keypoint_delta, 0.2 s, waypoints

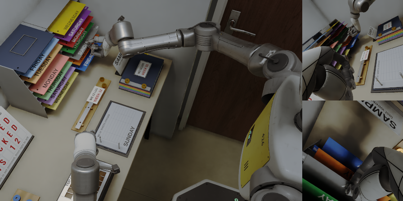R -213 991 985, -93 20 30, 19 98 -6, 0, tips 18 47 133, 18 57 135, 7 47 76, -11 43 67. L -135 968 459, -5 96 26, 20 27 -94, 0, tips 25 -65 94, 24 -60 109, 6 -43 69, -11 -41 63. Base. Camera 1128, 6 82 57, 100 -8 0

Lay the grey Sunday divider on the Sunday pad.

R513502497497491498498500498t506540476i509458472m500500497r500500497 L500500500500500500500500500t498502510i499508465m500500500r500500500 B500500500
